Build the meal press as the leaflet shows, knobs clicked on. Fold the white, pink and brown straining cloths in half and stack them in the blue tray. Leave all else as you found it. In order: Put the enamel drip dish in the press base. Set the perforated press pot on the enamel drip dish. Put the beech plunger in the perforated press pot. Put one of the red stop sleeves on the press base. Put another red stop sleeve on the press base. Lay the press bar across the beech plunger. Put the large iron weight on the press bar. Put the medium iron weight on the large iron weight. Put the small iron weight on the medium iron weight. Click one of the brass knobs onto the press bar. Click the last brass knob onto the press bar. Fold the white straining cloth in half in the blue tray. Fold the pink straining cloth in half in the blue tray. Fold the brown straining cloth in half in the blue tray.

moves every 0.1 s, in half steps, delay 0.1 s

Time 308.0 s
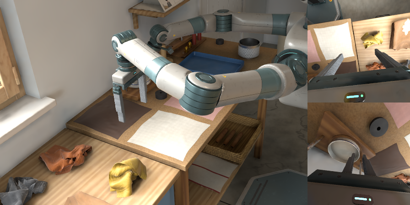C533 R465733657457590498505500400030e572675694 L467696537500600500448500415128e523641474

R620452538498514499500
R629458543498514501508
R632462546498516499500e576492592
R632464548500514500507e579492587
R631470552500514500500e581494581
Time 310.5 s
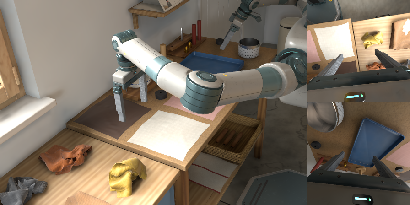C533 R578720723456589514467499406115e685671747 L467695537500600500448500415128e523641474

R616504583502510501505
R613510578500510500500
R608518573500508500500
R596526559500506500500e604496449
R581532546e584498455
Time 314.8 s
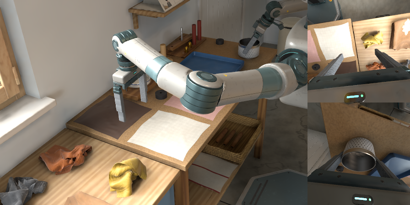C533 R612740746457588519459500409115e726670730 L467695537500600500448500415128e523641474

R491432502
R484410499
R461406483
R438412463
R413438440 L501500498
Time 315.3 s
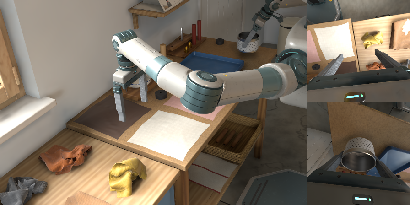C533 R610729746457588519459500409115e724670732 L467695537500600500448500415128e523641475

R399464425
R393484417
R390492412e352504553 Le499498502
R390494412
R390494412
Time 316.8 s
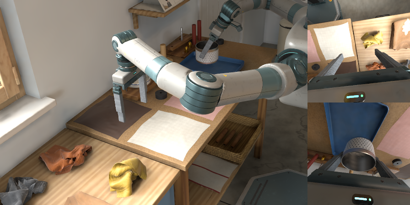C533 R547720699458589519459500409115e636671745 L467696537500600500448500415128e523641474

R388496418
R388496420499502502500
R388496420
R385496421499504502500
R385496421
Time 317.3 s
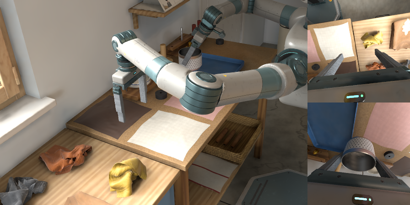C533 R524720683458589520458500409115e609670733 L467696537500600500448500415128e523641474

R385498423
R385498423501502502500
R384498425501504502500
R379498434
R375496450
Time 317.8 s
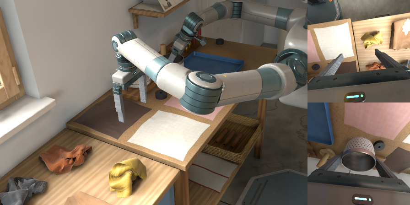C533 R500721668458589521456500410115e588669715 L467696537500600500448500415128e523641474

R371498478499502502500
R369498506
R376498535
R385498552
R400496559
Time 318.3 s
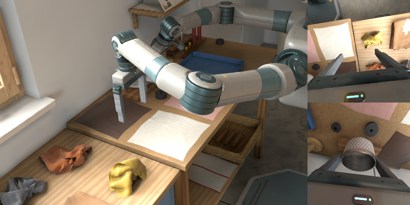C533 R475721664459589521455500411115e574668697 L467696537500600500448500415128e523641474

R418498556501500504500
R442508542
R465516527
R484516518
hold
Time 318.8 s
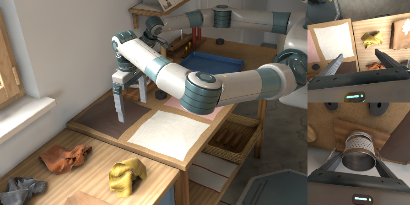C533 R459723672458588521455500411115e568669687 L467696537500600500448500415128e523641474

hold
hold
hold
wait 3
R506496502
hold
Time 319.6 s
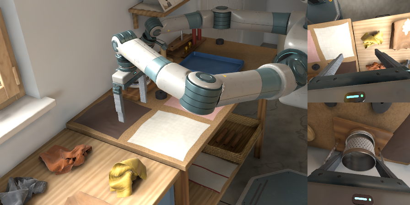C533 R458724674458588521455500411115e568670686 L467696537500600500448500415128e523641474

hold
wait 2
R504498499
R505502497
R505504497
R505508497
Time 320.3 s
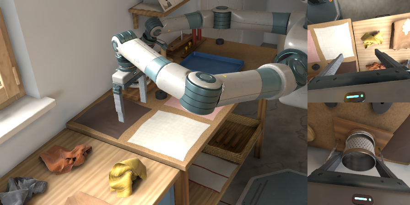C533 R458725674458588521455500411115e568670687 L467696537500600500448500415128e523641474

R504508499
R504510499
R504510501
R504510499
R504508501
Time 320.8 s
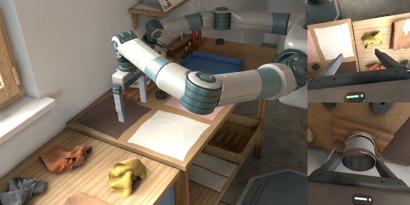C533 R459727674458588521455500411115e568671687 L467696537500600500448500415128e523641474

R504508499
R504508501
R502510501
R502510501
R502510499
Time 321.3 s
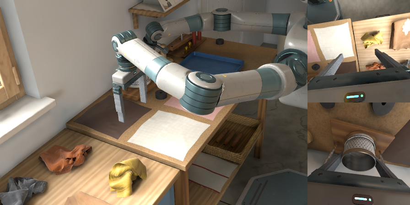C533 R459730674458588521455500411115e568672687 L467696537500600500448500415128e523641474

R504510499
R504508499
R504506501
R504504501
hold
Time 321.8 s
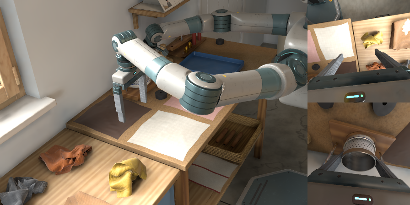C533 R459732673458588521455500411115e568674687 L467696537500600500448500415128e523641474

R504496501
hold
hold
hold
hold
hold
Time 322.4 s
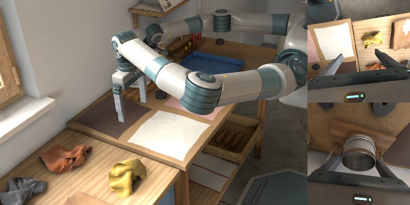C533 R459732674458588521455500411115e568674687 L467696537500600500448500415128e523641474

R502498499500500500513
hold
hold
R504498501
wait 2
R511484497
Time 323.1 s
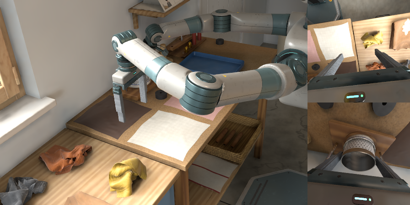C533 R459732673458588521455500411128e568674686 L467696537500600500448500415128e523641474

R521468491
R534444485
R549428481500500500492
R571424483503500505500
R595432488504500509500
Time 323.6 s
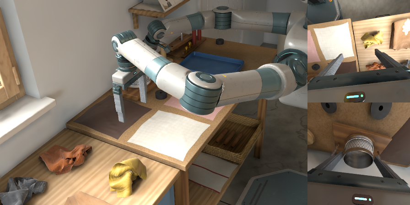C533 R462726671458588522455500411126e570670690 L467696537500600500448500415128e523641474

R613450499506498514492
R621468512508498517500
R621486537508498517492
R609498562508498515500e587514604
R593508589507498512492e594520602
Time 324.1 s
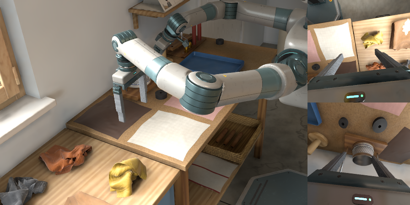C533 R482716671449582525455500411104e582665709 L467696537500600500448500415128e523641474

R578514605505496512500e594530593
R567518615504496509492e599530589
R564520618504498509500e601528583
R562522619504498509492
R559522621504498509500
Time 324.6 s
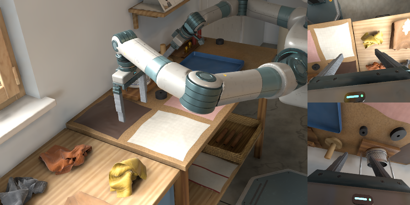C533 R497719691442577527457500410088e601670728 L467696537500600500448500415128e523641474

R557522622504498507492
R552522623506498508500
R531524623504498507492
R505528620504498507500
R469530608503500505497
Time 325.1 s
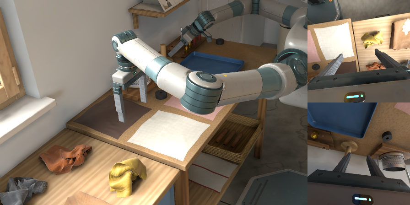C533 R507723714437573528459500409064e622674740 L467695537500600500448500415128e523641474

R441530591
R430526571501500502500
R430522557
R442516542
R456510529
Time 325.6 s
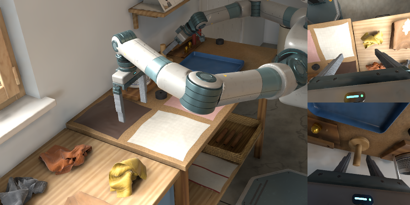C533 R498729732436571529459500409061e622678739 L467696537500600500448500415128e523641474

R474504518
R487502509
hold
hold
hold
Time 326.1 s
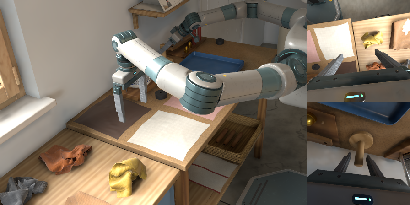C533 R492731736436571529459500409061e618679737 L467696537500600500448500415128e523641474

hold
R502498501500500500491
hold
R504498501500500500491
hold
R504498499500500500491
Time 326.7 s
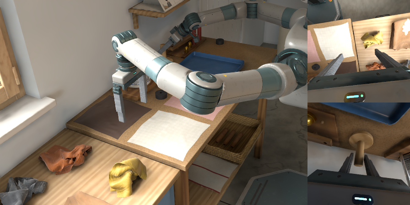C533 R492731736436571529459500409043e618679737 L467696537500600500448500415128e523641474

hold
R502498501500500500491
hold
hold
hold
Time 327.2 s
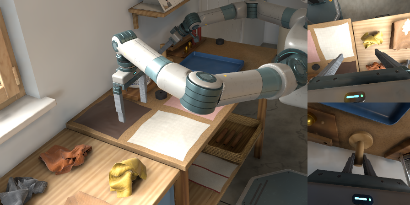C533 R492731736436571529459500409031e618679737 L467696537500600500448500415128e523641474

R502498501499500502491
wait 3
R504482499500500500500
R507466496
R515442485
R525430472
R538428448
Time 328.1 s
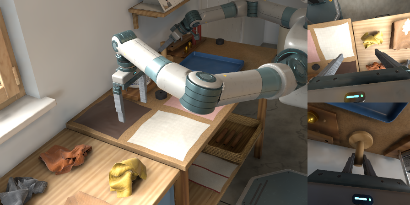C533 R493726735436571529459500409031e618677738 L467696537500600500448500415128e523641474

R548436428
R551444410
R549452400
R541454393
R527454389500498500500
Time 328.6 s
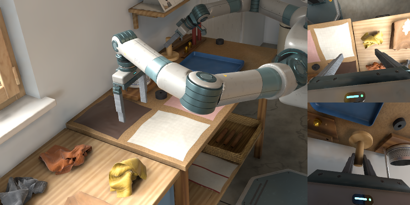C533 R501715720436571529459500409031e620671739 L467696537500600500448500415128e523641474

R510454386500496500500
R493454386
R478456388500494500500e429466457
R467456389
R460456391500494500500
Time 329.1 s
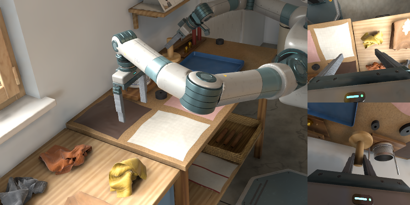C533 R501706698435571528461501408031e611665734 L467696537500600500448500415128e523641474

R456458392498494501500
R449460394499494502500
R442464398499494502500
R429472407
R417478420
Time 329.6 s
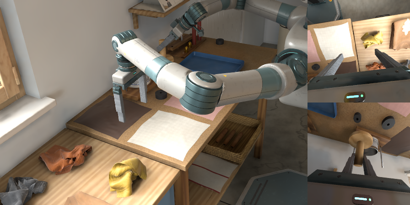C533 R490699677434571525464500407031e596659722 L467696537500600500448500415128e523641474

R403486439
R395492460499498502500
R393498488
R397500512
R410502531
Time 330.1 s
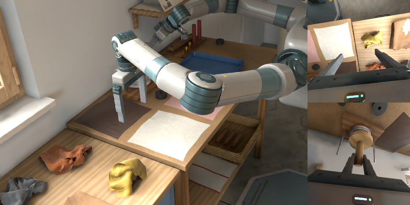C533 R470698668434571524465500406031e581657707 L467696537500600500448500415128e523641474

R427504537
R451512532
R473518521
R488516511
R498510506
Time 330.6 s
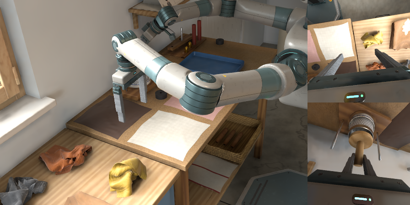C533 R458700673434571524466500406031e576660700 L467696537500600500448500415128e523641474

hold
hold
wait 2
R503502503
R503506503
R503510503
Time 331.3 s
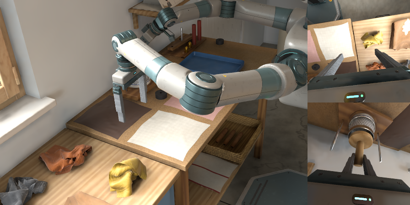C533 R458701673433571524466500406031e576661700 L467696537500600500448500415128e523641474

R503512503
R504512501
R504512501
R504512501
R504512501
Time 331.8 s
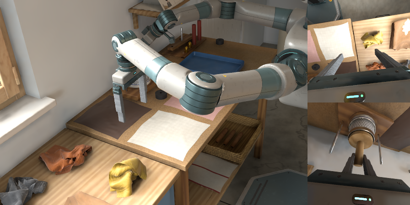C533 R458704674433571524466500406031e576662700 L467696537500600500448500415128e523641474

R502512501
R502512499
R502514499
R504514499
R504514501
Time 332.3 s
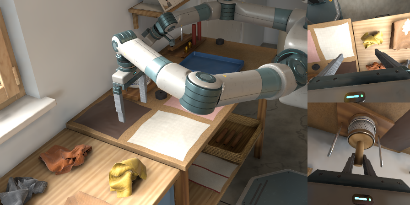C533 R457707674434571524466500406031e576664700 L467696537500600500448500415128e523641474

R504512501
R504512501
R504512501
R504512501
R504512501
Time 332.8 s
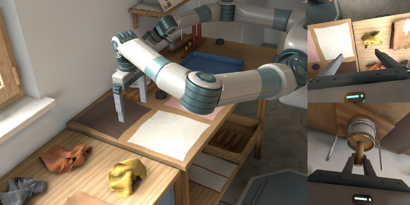C533 R458710674433571524466500406031e576666701 L467696537500600500448500415128e523641474

R504512501
R504512499
R504512499
R502512499
R502512501
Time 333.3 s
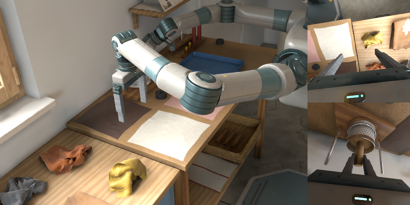C533 R458713674433571524466500406031e576667701 L467696537500600500448500415128e523641474

R502512501
R504512501
R504512501
R504512501
R504512501
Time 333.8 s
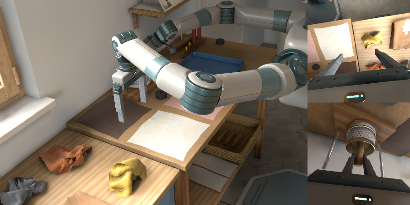C533 R458717674434571524466500406031e576669701 L467696537500600500448500415128e523641474

R504512501
R504514501
R502514499
R502514499
R502512499
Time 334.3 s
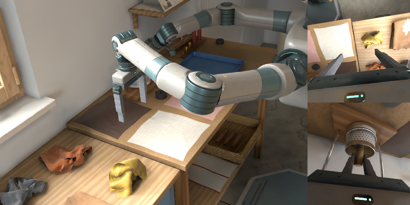C533 R458720674433571524466500406031e576671701 L467696537500600500448500415128e523641474

R504512501
R504512501
R504496501
hold
hold
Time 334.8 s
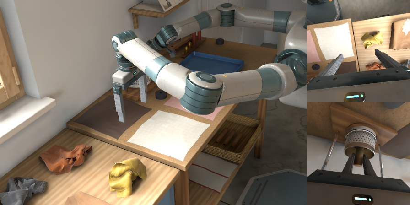C533 R457721673433570524466500406031e576672701 L467695537500600500448500415128e523641474

hold
hold
hold
R504498501500500500515
hold
hold
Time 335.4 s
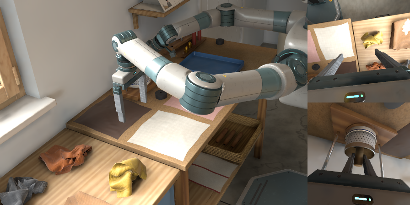C533 R458721674434571524466500406045e576672701 L467696537500600500448500415128e523641474

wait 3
R514486496
R527472491
R549454487
R570444487500502500500
R594448498500504500500
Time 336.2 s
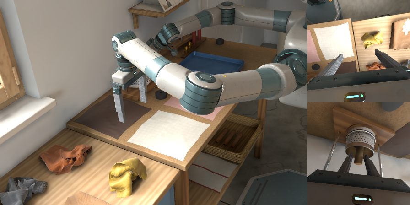C533 R461718673434571524466500406046e577670703 L467696537500600500448500415128e523641474

R612456515500506500503
R624472533500506500500
R630482548501508502500
R628492562501508502500
R623498571501510502500
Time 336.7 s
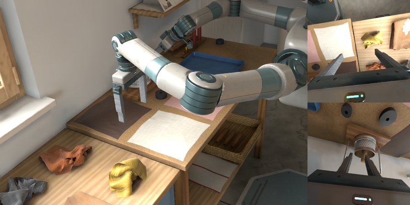C533 R481711675434570527463500407049e588664715 L467696537500600500448500415128e523641474

R616502583502510501500
R609504593502512501500
R599508605502512501500
R591510611501512502500
R588512615501510502500
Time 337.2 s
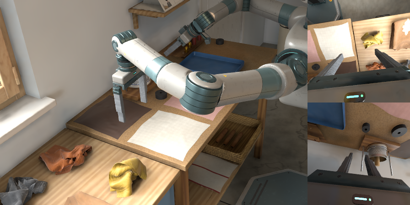C533 R503711691434568532456500410049e606665731 L467696537500600500448500415128e523641474

R586510614501510502500
R584510615501510502500
R584510615501510502500
R584510615501512502500
R584510615503512503500
